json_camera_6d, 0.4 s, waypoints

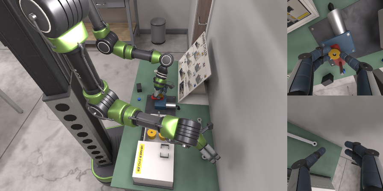R 266 232 702, 65 63 42, 24 35 -91, 48, tips 0 -33 145, 12 32 147, -12 32 147. L 104 -2 1067, 10 63 77, -59 66 -47, 20, tips 0 19 144, 12 -18 146, -12 -18 146. Base. Camera 901, -8 -64 -76
{"right": {"position": [0.266, 0.232, 0.702], "rotation": [0.719, -0.692, -0.071, 0.244, 0.347, -0.906], "gripper": 0.048, "thumb": [0.000, -0.033, 0.145], "index": [0.012, 0.032, 0.147], "middle": [-0.012, 0.032, 0.147]}, "left": {"position": [0.104, -0.002, 1.067], "rotation": [0.799, 0.411, -0.439, -0.594, 0.655, -0.467], "gripper": 0.020, "thumb": [0.000, 0.019, 0.144], "index": [0.012, -0.018, 0.146], "middle": [-0.012, -0.018, 0.146]}, "base": [0.000, 0.000, 0.000]}

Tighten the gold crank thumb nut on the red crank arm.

{"right": {"position": [0.265, 0.231, 0.702], "rotation": [0.719, -0.692, -0.070, 0.244, 0.346, -0.906], "gripper": 0.049, "thumb": [0.000, -0.032, 0.145], "index": [0.012, 0.033, 0.147], "middle": [-0.012, 0.032, 0.146]}, "left": {"position": [0.102, -0.003, 1.065], "rotation": [0.489, 0.644, -0.588, -0.869, 0.420, -0.263], "gripper": 0.006, "thumb": [0.000, 0.003, 0.138], "index": [0.012, -0.006, 0.142], "middle": [-0.012, -0.006, 0.142]}, "base": [0.000, 0.000, 0.001]}
